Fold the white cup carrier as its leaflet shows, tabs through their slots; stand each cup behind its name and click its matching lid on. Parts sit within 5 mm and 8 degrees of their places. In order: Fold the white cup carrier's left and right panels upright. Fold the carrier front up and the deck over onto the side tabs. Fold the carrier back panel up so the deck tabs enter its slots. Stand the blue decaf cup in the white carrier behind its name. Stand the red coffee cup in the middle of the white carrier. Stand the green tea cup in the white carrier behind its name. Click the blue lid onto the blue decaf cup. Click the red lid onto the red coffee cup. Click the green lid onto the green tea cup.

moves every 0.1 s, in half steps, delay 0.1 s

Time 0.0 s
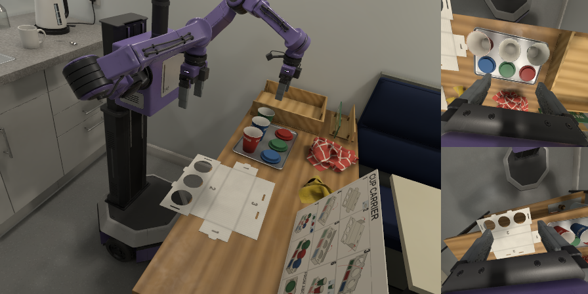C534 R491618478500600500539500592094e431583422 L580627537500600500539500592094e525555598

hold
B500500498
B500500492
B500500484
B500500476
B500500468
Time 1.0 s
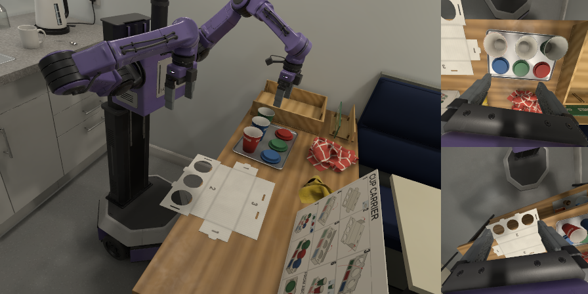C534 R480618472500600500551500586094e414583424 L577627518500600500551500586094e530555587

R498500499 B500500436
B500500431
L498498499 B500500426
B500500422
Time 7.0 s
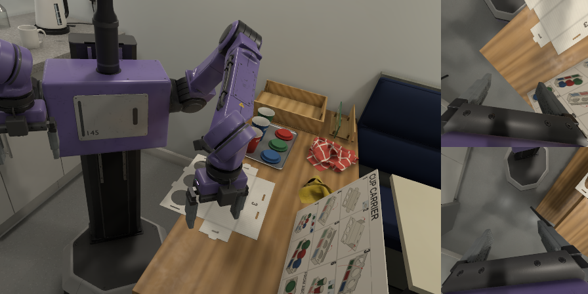C534 R413618383500600500591500541094e331583383 L518627366500600500591500541094e520555448

B500500587
B500500587
B500500587
B500500585
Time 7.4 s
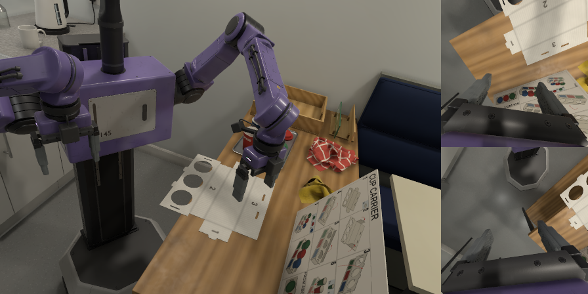C534 R435618383500600500578500562094e357583362 L542627393500600500578500563094e523555473

B500500584
B500500581
B500500578
B500500574
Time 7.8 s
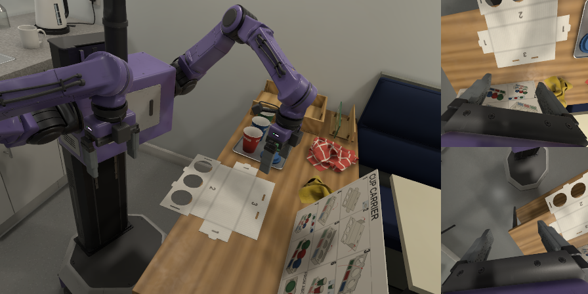C534 R457618388500600500560500580094e386583348 L558627424500600500560500580094e520555497

B500500571
B500500567
B500500561
L499500497 B500500555
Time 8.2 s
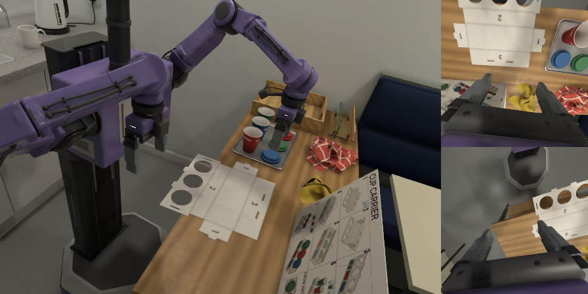C534 R474618397500600500542500591094e413583343 L565627452500600500542500591094e512555516

B500500550
B500500544
B500500538
R498500499 B500500531
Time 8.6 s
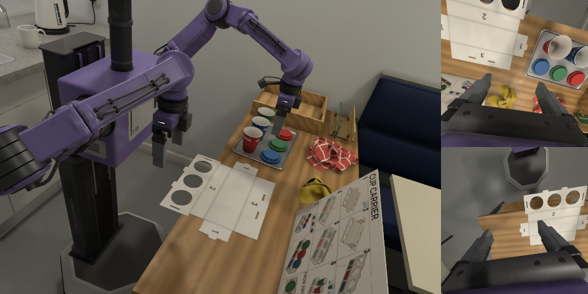C534 R485618405500600500528500596094e432583342 L566627473500600500528500596094e505555528

B500500524
B500500516
R499500497 L500498496 B500500509
hold
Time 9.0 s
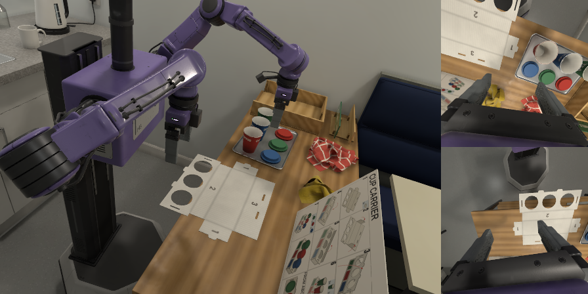C534 R490618409500600500521500598094e442583343 L566627484500600500521500598094e500555534

hold
hold
hold
hold
